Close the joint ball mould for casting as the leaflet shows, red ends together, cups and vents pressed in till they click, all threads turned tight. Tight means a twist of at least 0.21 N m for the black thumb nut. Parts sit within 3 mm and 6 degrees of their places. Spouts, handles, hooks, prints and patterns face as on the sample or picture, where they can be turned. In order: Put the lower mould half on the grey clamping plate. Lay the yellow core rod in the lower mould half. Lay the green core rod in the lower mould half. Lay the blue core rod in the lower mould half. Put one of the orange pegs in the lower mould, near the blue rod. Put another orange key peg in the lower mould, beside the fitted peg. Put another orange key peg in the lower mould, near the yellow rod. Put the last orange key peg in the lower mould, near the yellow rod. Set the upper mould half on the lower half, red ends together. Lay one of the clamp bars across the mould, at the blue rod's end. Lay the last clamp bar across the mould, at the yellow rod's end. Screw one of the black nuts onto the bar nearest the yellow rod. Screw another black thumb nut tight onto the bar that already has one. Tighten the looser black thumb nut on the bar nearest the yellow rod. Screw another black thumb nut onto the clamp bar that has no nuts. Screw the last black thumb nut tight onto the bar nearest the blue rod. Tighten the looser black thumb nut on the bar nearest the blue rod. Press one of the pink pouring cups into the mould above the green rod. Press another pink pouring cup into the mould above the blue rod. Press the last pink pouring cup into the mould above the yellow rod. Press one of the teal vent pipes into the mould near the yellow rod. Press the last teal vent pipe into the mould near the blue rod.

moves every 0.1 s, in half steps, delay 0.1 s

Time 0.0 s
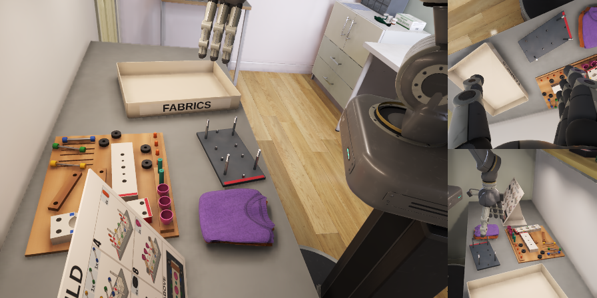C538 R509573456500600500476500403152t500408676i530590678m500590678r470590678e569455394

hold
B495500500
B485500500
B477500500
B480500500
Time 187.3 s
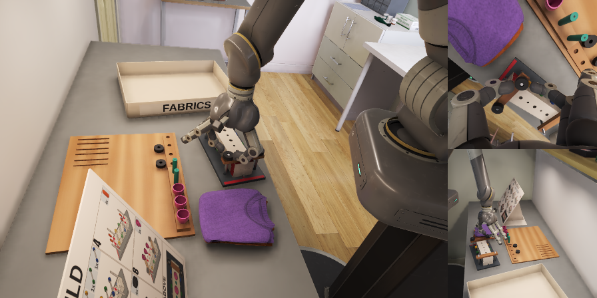C538 R519626401500600500411500545027t500473658i530617664m500524660r470618663e554470369

R499498498500398500500i500505496
R499500498500400500500i500505495
R502500499500400500500i500504496r500501499
R502500499500400500500i500504496
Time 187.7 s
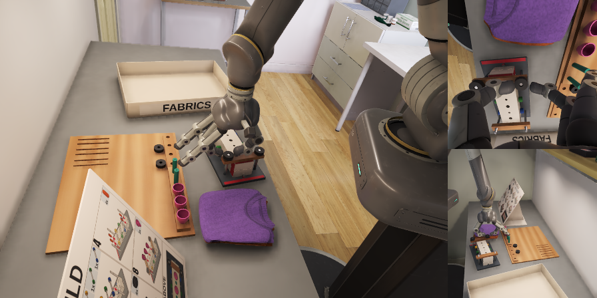C538 R519626401500600500405500468026t500474658i530621660m500524660r470624657e557469377

R502500499500400500500
R500500500500400500500
R500500500500400500500e506498521
R502500499500400500500
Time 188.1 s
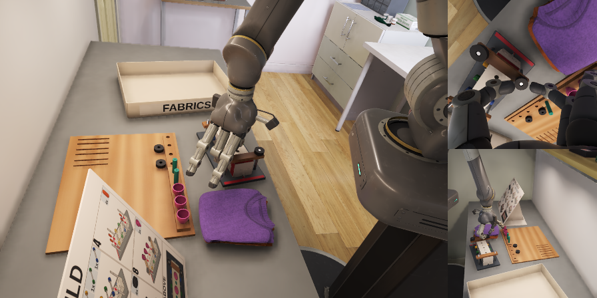C538 R519626401500600500456500410026t500474658i530621661m500524660r470624657e560468384

R502500499500400500500
R503500501500400500500
R503500501500400500500i500505496
R502500499500400500500
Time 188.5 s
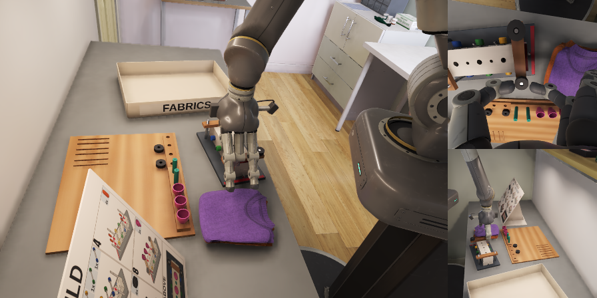C538 R519626401500600500532500405026t500474658i530621660m500524660r470624657e562468390

R500500500500400500500
R501500502500408500500i500501499
R501500502500444500500
R500500500500482500500
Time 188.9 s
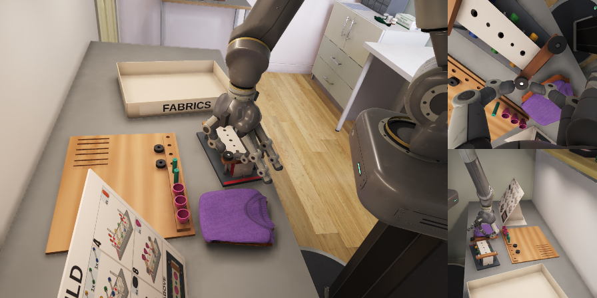C538 R520626401500600500586500450026t500474658i530625657m500524660r470624657e564468397

hold
hold
Rt500504500m500496500
Rt500505500m500495500
hold
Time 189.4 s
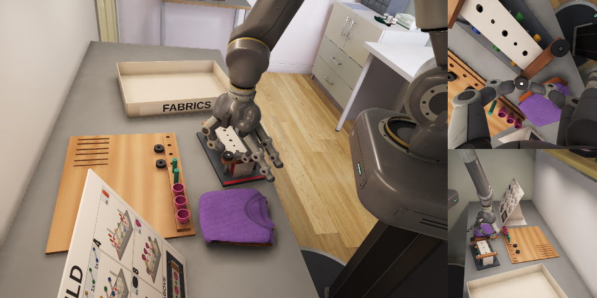C538 R519626401500600500588500452026t500474658i530625657m500523660r470624657e564469398

Rt500504500m500495500
Rt500499499m500495500
Rt500502498i500499501m500495498r500499501
Rt500508495i500495504m500486492r500494505
Rt500515492i500493506m500478486r500493506
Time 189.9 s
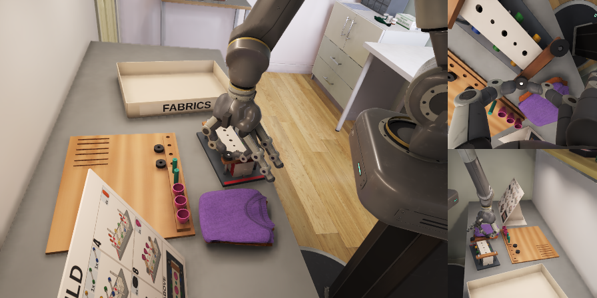C538 R520626401500600500588500452018t500476658i530625657m500518660r470624657e564469397

R500500500500506500500t500516490i500493506m500476484r500492506
R500500500500544500500t500518490i500492506m500474484r500492506
R500500500500584500500i500492506r500492506
R500500500500600500500i500492506r500492505e486498464
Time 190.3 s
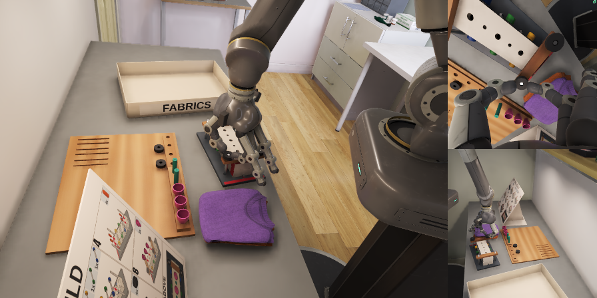C538 R519626401500600500574500433018t500477658i530616664m500518660r470615665e564468396

R500500500500602500500i500492505r500492505
R500500500500602500500i500492505r500492505
R500500500500602500500i500493504r500492505
R500500500500602500500i500493504m500473483r500492505
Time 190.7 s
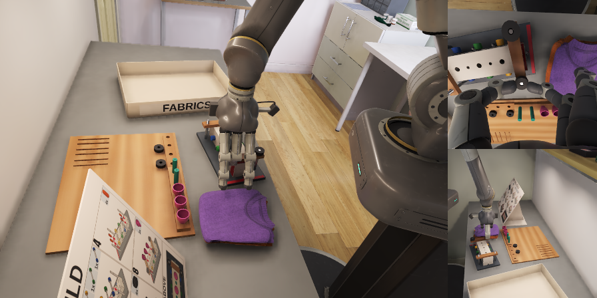C538 R519626401500600500504500400018t500477658i530606671m500518661r470606671e561468389

R500502500500602500500i500494503r500492504
R500502500500602500500
R500502500500602500500i500496502r500496502
R500502500500602500500i500496502r500497501
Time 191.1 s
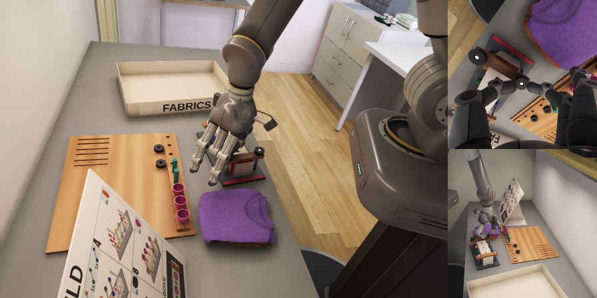C538 R519626401500600500432500427018t500477659i530600674m500519661r470597675e559468383

R500502500500600500500
R500500500500602500500e486504464
R500500500500602500500
R500502500500602500500i500498500
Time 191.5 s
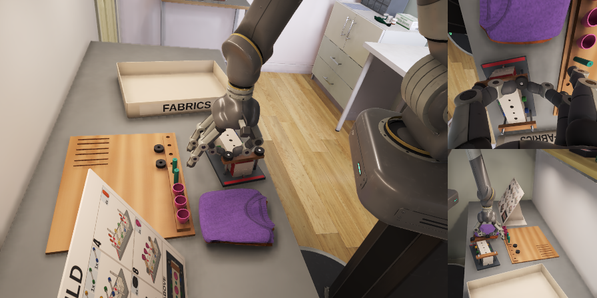C538 R519626401501600500400501498018t500477659i530596676m500518661r470594676e556469376

R500502500501602502500
R500502500501602502500
R500502500500600500500e486512456
R500502500500600500500
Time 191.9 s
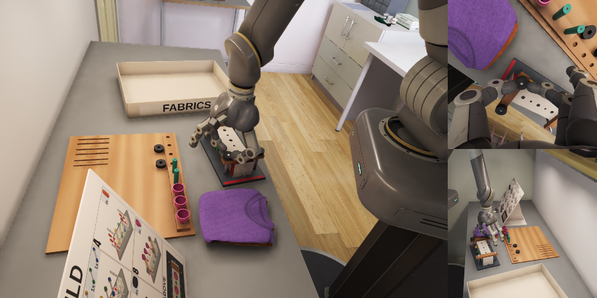C538 R519626402500600500428500570018t500477659i530594676m500518661r470594676e554470369

R500502500502602499500
R500502500500602500500
R500502500500602500500
R500502500500602500500
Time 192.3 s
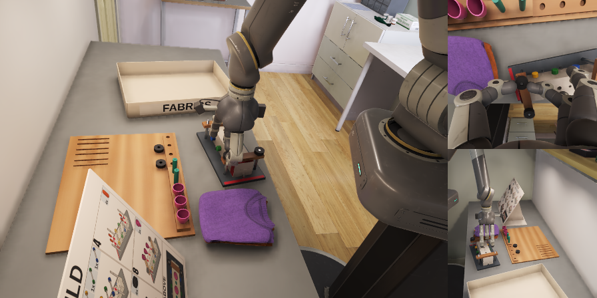C538 R519626402499600499500501600018t500477659i530594676m500518661r470594676e551473360

R499502498502594499500
R499500498501558497500
hold
R498502501500500500500
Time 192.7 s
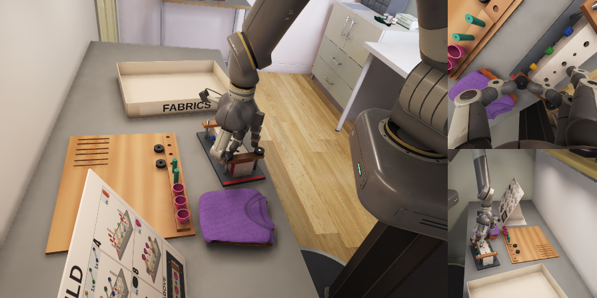C538 R520626401500600500553500585018t500478659i530595676m500519661r470594676e548477351

hold
hold
R500500500500500500500
hold
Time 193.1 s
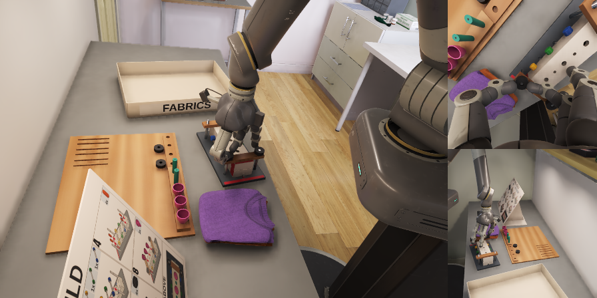C538 R520626401500600500553500585018t500478659i530595676m500519661r470594676e548477350

hold
hold
R498500501500492500500t500515492m500476485
R498502501500480500500t500506497m500489495
R498502501500446500500t500499500m500501500
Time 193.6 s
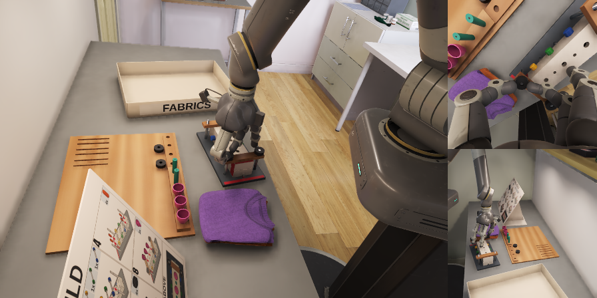C538 R520626401500600500550500587018t500478659i530595676m500519661r470594676e548477351

R498502501500412500500t500498500m500502500
R498500501500396500500t500496500m500504500
R498500501500394500500t500495500m500505500
R499500498500394500500i500512494m500505500r500513494
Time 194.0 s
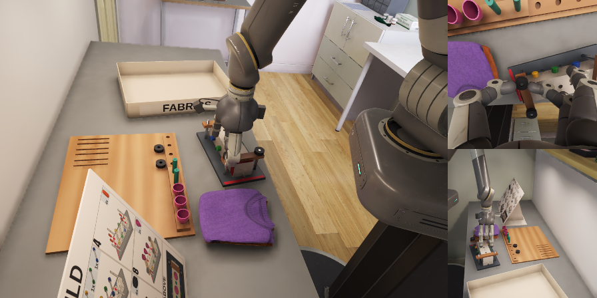C538 R519626402500600500485500599022t500475659i530595676m500521661r470594676e551473359

R500500500500394500500t500499500i500520489m500503500r500517491
R500500500499396498500i500518490m500501499r500517490
R499498498499396498500i500518488r500516489
R499500498500396500500i500512491r500514489
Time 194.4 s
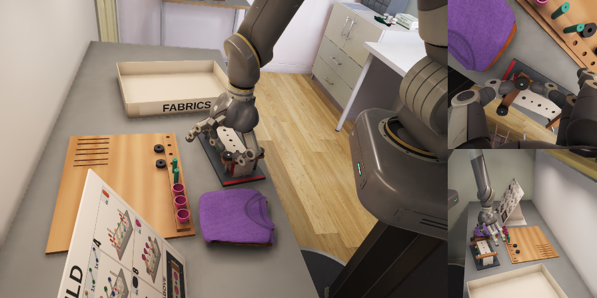C538 R519626401500600500418500557028t500473658i530612666m500524660r470611668e554470369

R500500500500396500500t500501500i500510492r500511491e511494530
R500500500500394500500
R499500498500394500500r500504497
R502500499500396500500
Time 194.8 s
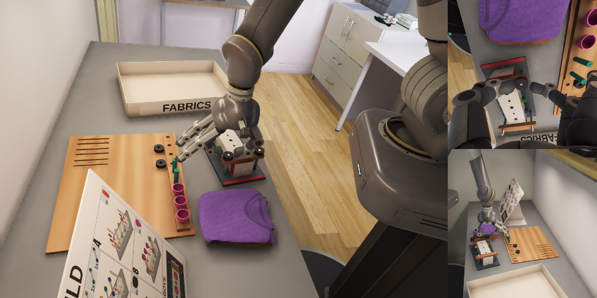C538 R519626401500600500402500478027t500474658i530623658m500524660r470623658e556469376

R502500499500396500500
R500500500500396500500
R500500500500396500500
R502500499499396498500e507498525
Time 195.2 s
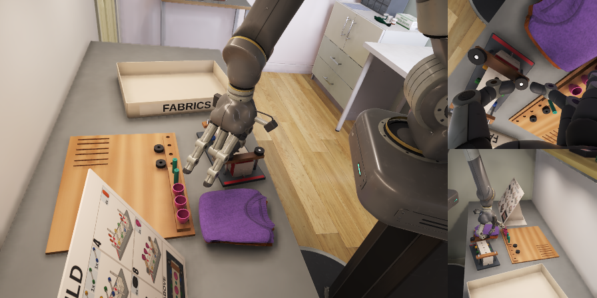C538 R519626401500600500449500414027t500474658i530624657m500524660r470625657e559468384

R502500499499396498500
R502500499500396500500
R503500501500404500500
R501500502500442500500
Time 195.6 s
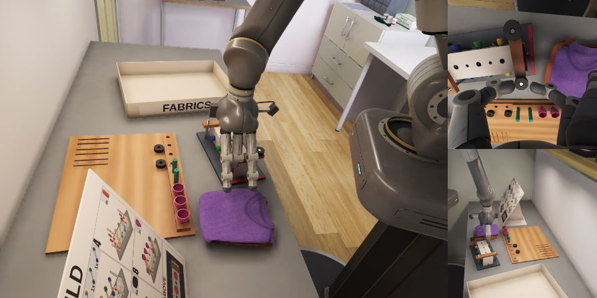C538 R519626401500600500527500404027t500474658i530624657m500524660r470625657e561468390

R500500500500482500500
hold
hold
Rt500504499m500496500
Rt500505499m500495500
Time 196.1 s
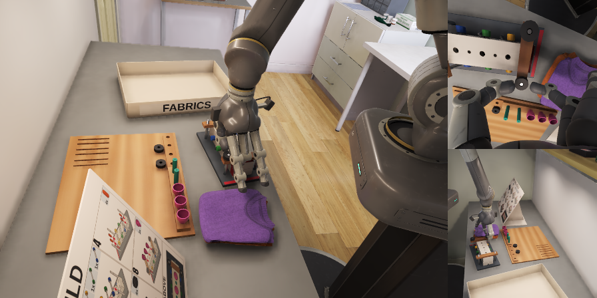C538 R519626401500600500543500410027t500474658i530624657m500524660r470625657e562468392

hold
Rt500499500m500495500
Rm500495500
Rt500499500m500499500
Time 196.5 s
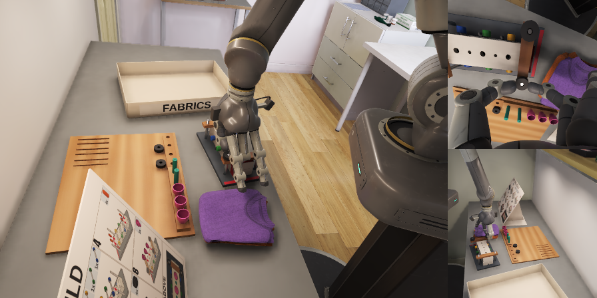C538 R519626401500600500543500410019t500477658i530624657m500519660r470625657e562468392

Rt500506497i500498502m500491495r500497502
Rt500512494i500493506m500483490r500494505
R498500501500506500500t500517491m500476484r500493506
R498500501500534500500i500492506r500492506
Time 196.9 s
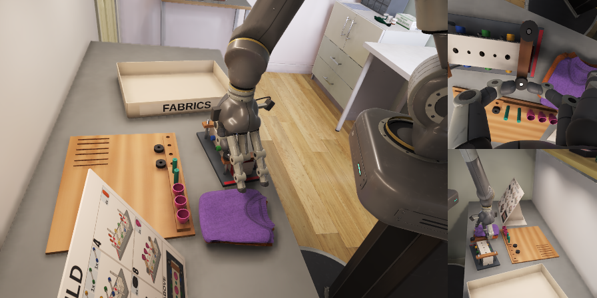C538 R519626401500600500543500410019t500476658i530622659m500518660r470622659e562468392

R498500501498566501500t500518491i500492506m500474484r500492506
R497500499498578501500i500492506r500492506
R497500499500580500500i500492505r500492505
R497500499500580500500t500517490i500492505m500473483r500492505e489500470
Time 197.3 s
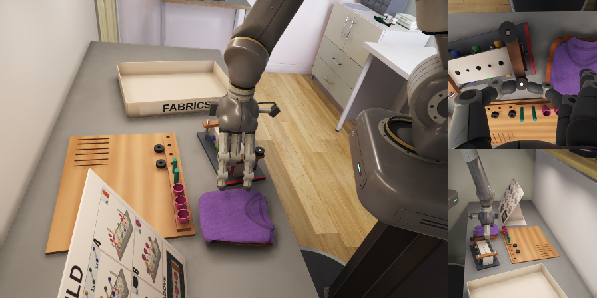C538 R519626401500600500502500400018t500477658i530613666m500518661r470613666e561468389

R497500499500580500500i500492505r500492505
R498500501500570500500i500492505r500492505
R500502500500562500500i500492504r500492505
R500500500500558500500
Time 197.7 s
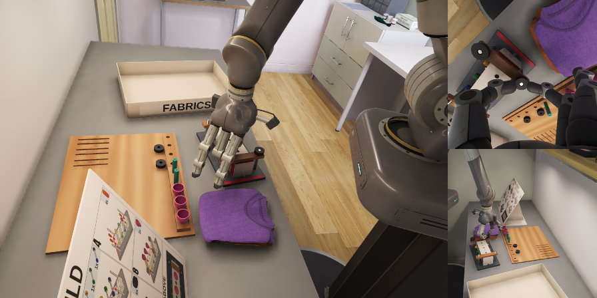C538 R519626401500600500446500416018t500477659i530604672m500518661r470604672e559468384

R500500500500556500500
R500500500500558500500i500496502r500498501
R500502500500558500500
R500500500500558500500
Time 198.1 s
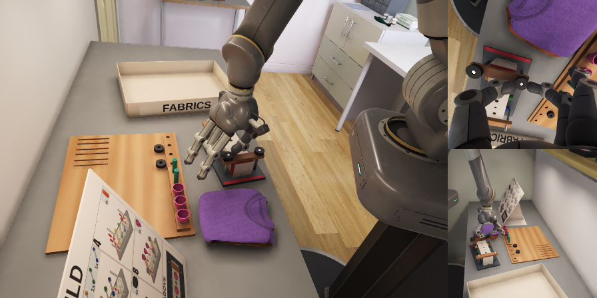C538 R519626401500600500414500448018t500477659i530597675m500518661r470598675e558468380

R500500500500556500500
R500500500500556500500
R500500500501558502500
R500500500501558502500
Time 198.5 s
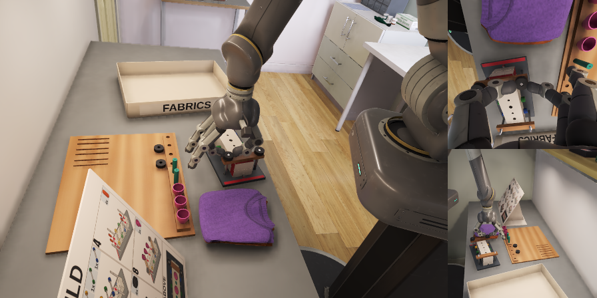C538 R519626401500600500400500490018t500477659i530595677m500518661r470598676e556469377

R500500500500558500500e491506476
R500500500500558500500
R500500500500558500500
R500502500500558500500
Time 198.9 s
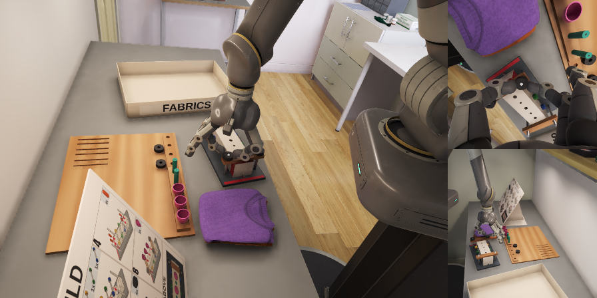C538 R519626401500600500406500535018t500477659i530595677m500518661r470598676e555470372

R500500500500558500500
R500500500500558500500
R500500500500558500500
R500500500500558500500
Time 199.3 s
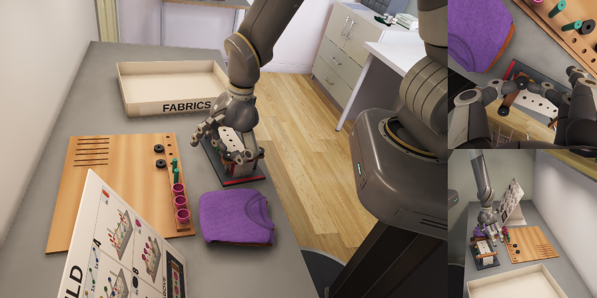C538 R519626402500600499431500572018t500477659i530595677m500518661r470598676e553471368

R500500500500556500500
R500500500502544499500
R500500500502528499500
R500502500500522500500
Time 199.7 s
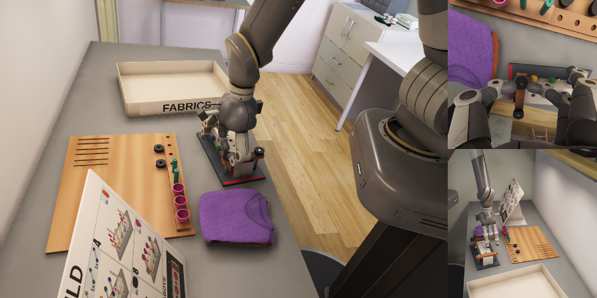C538 R519626402500600500463500593018t500477659i530595677m500519661r470598676e552472364

R500500500500496500500
hold
hold
hold
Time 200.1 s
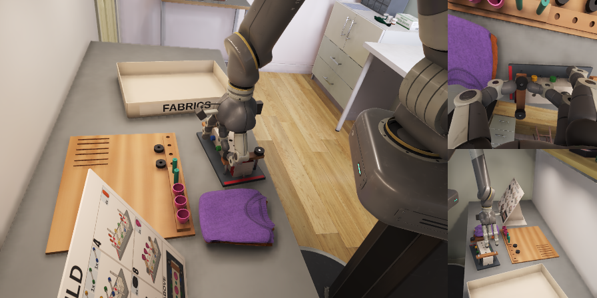C538 R519626402500600500465500594018t500477659i530595677m500519661r470598676e552472363

hold
R503500501500516500500
R503500501500530500500
R503500501500538500500
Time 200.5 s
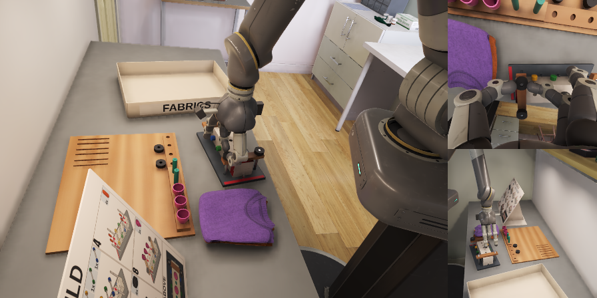C538 R519626402500600500473500596019t500477659i530595677m500519661r470598676e552472363

R500500500500542500500
R500502500500542500500
R500502500500540500500
R502502499500526500500
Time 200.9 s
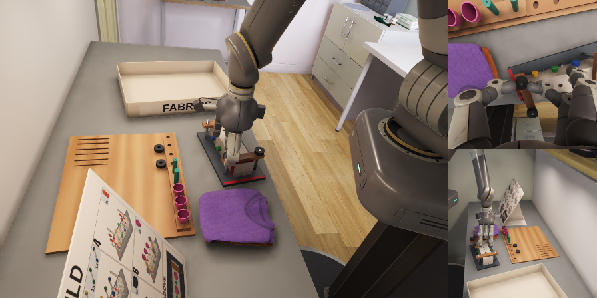C538 R519626402500600500502500600019t500477659i530595677m500519661r470598676e551473359

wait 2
Rt500514492m500478487
R500500500t500505498m500492497
Rt500499500m500501500
Rt500498500m500502500
Rt500496500m500504500
Rt500494500i500504498m500507500r500503498
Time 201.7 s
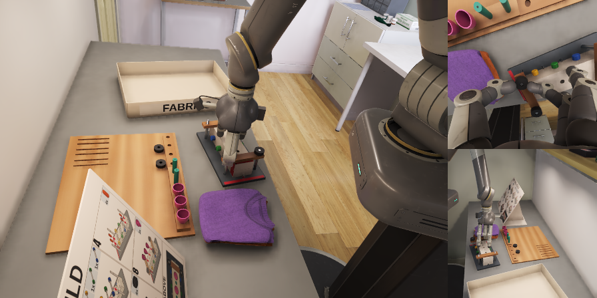C538 R519626402500600500510500600020t500476659i530595677m500519661r470598676e550474358

Rt500497499i500517491m500505499r500515491
Ri500520488r500520487
Rt500501499i500520487r500519487
Ri500514490r500514490
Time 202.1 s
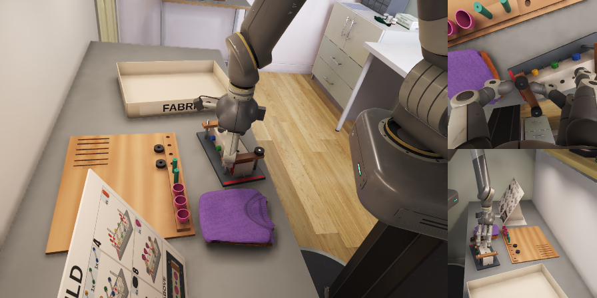C538 R519626402500600500510500600029t500472658i530610668m500525661r470612667e550474358

Ri500511491r500509493
R500498500i500507494
R500496500r500502498
R502484499500498500500i500503497r500501499
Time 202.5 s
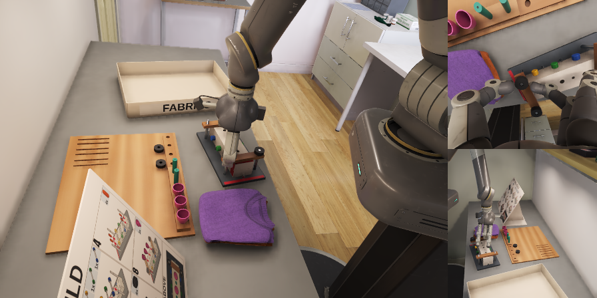C538 R519626402500600500510500600029t500473658i530620661m500525661r470623658e550474358

R504474500500492500500r500501499
R515474505500472500500
R528480511500450500500i500503497
R533486513500438500500
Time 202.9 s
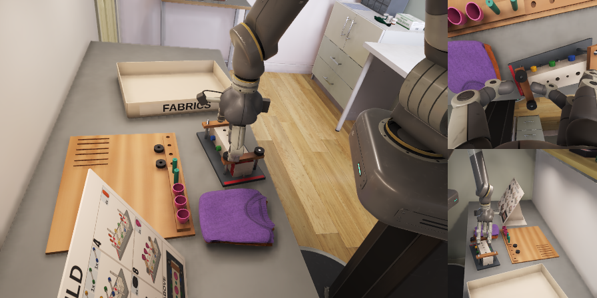C538 R522621402500600500494500600029t500473658i530620662m500525661r470624657e555470359

R535492514500434500500i500503497
R535494512499434498500i500503497
R535496512499434498500i500503497
R535498512500434500500i500503497
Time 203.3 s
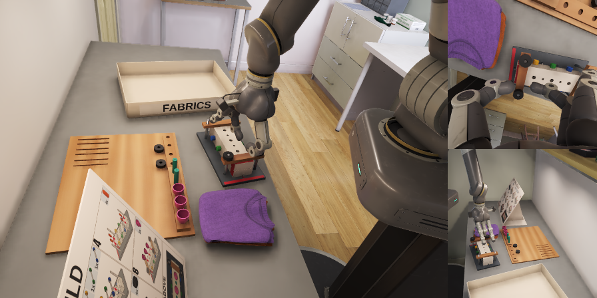C538 R529619405500600500446500584029t500473658i530617663m500525661r470624657e563465367

R535500514500436500500
R533502513500440500500i500505496
R530504512500444500500
R523504509502454499500
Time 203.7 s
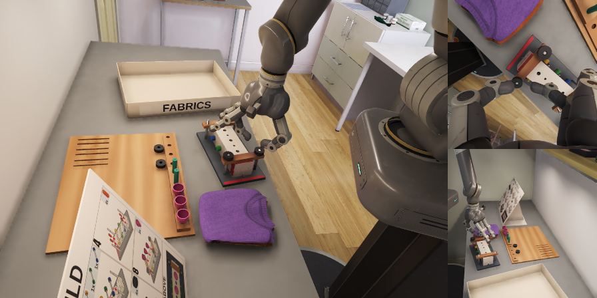C538 R537619408499600500413500549029t500473658i530617664m500525661r470624657e568463374

R517504506501464497500i500505496
R512508504499478498500i500505496
R505512502500492500500
R503508501500498500500
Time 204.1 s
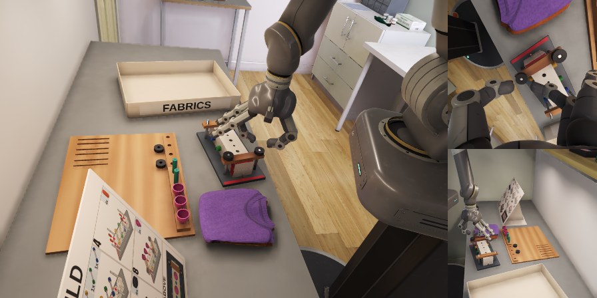C538 R540621409500600500404500527029t500473658i530623659m500525661r470624657e570462378

hold
R500500500
hold
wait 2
R499508503
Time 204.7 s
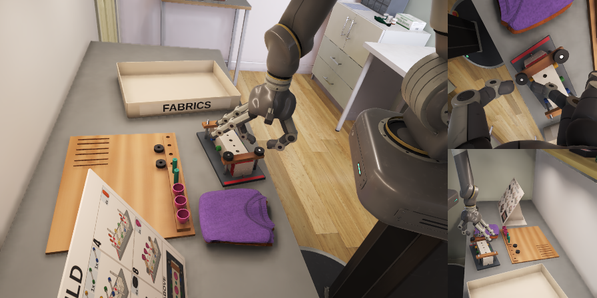C538 R540621409500600500404500527029t500473658i530625657m500525661r470624657e569463379

R499516503
R498518501
R500516500
R500512500
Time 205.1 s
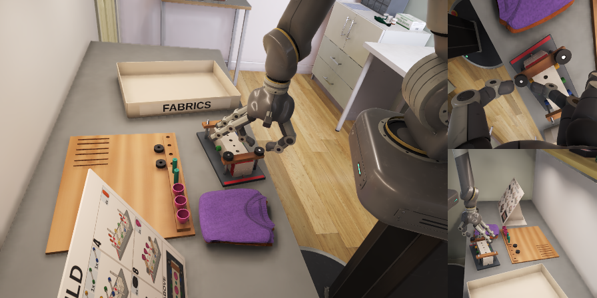C538 R540624410500600500404500527029t500473658i530625657m500525661r470624657e566464380

R500508500
hold
hold
hold
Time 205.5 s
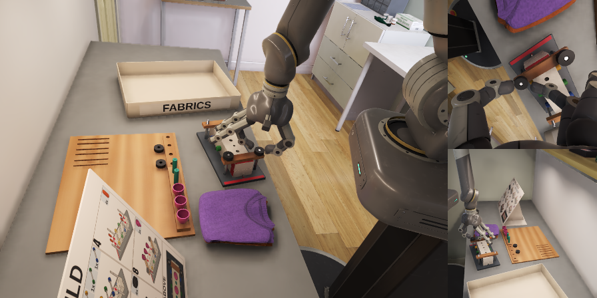C538 R540626410500600500404500527029t500473658i530625657m500525661r470624657e564465382

R500500500t500505500m500494500
hold
hold
Rt500499500m500494500
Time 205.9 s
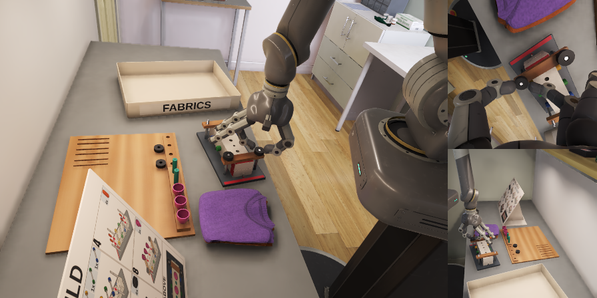C538 R540626410500600500404500527021t500476658i530625657m500520661r470624657e564465382

Rm500494500
hold
Rt500503498i500499501m500495497r500499501
Rt500510495i500495504m500486491r500495505
Rt500516492i500493506m500478485r500493506
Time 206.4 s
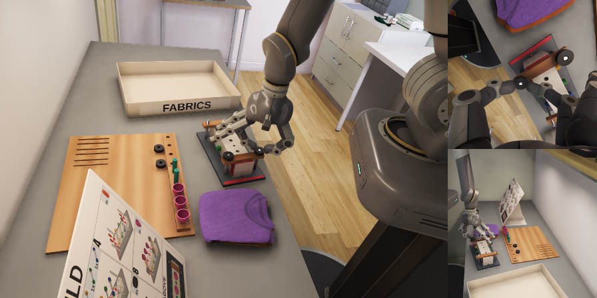C538 R540626410500600500404500527018t500475658i530625657m500517661r470624657e564465382

Rt500517491i500493506m500475483r500493506
R502500499500520500500t500518491i500492506m500473483r500491507e493502488
R500500500500552500500i500492506r500493505
R500500500500574500500i500492506m500473482r500494504
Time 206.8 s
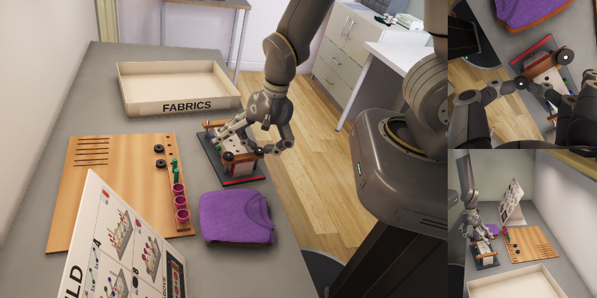C538 R540626410500600500405500533018t500476658i530617663m500517661r470615665e563465381

R500502500500582500500i500492505
R500502500500582500500i500492505
R500502500502582499500i500493504m500472482r500503498
R500502500502582499500i500492504r500503498
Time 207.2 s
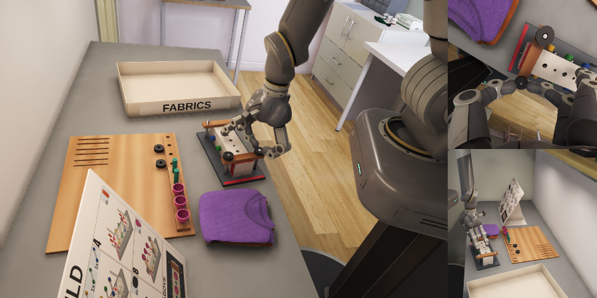C538 R541626410500600499440501580018t500476658i530607670m500518661r470605672e561466376

R500502500500584500500
R500502500500576500500i500494503
R500502500502564499500i500494503
R498502501502558499500e484510470
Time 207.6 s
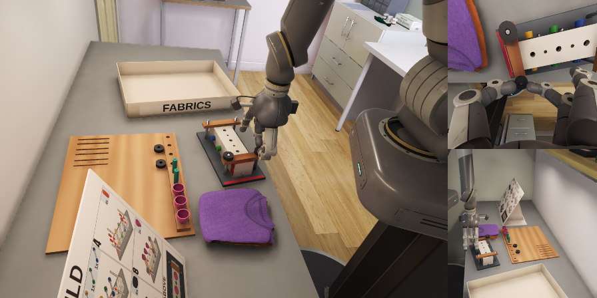C538 R541626410500600499496501600018t500476658i530600674m500518661r470605672e558468371

R498502501500556500500
R498502501500556500500
R498502501502556499500
R498502501502556499500
